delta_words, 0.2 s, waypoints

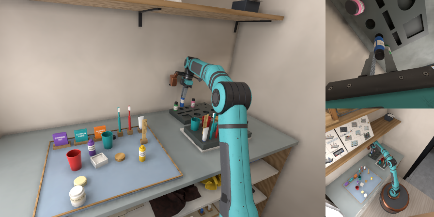R 167 419 1142, -15 99 -3, 20 0 -98, 22. Camera 557, 2 42 91, 100 -5 0

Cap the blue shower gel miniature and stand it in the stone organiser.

R right 1 down 14 tipaway 0 close 22
